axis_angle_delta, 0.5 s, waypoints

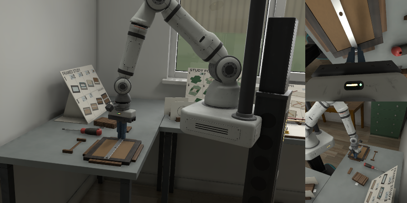R 401 260 30, 0 -1 -100, 99 11 0, 8. Base. Camera -292 1182 450, 50 -84 -22, -85 -52 5

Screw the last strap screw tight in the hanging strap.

position: 0.0 0.0 0.0; rotation: -0.01 0.00 -1.00 44.4; gripper: 2.3
